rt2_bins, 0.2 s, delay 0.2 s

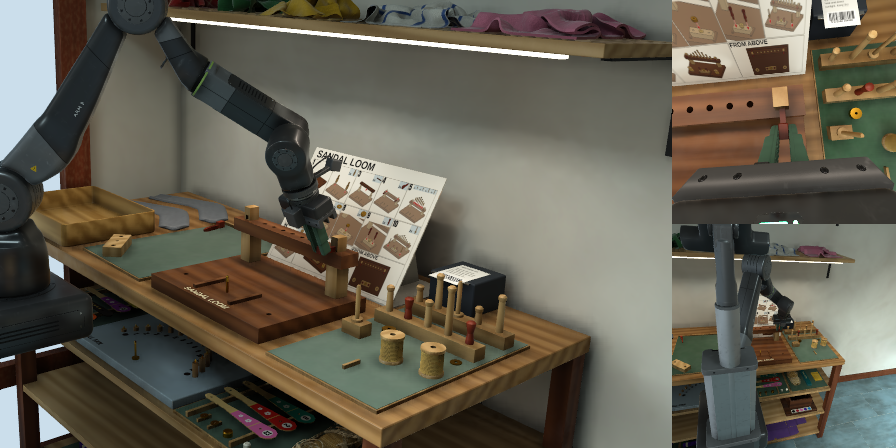R 546 -350 147, 42 0 -91, 0 -100 0, 13. Base. Camera -520 -1515 626, 66 70 -26, 73 -68 5

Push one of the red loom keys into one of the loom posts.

0 132 128 127 128 128 128 255 128 128 128
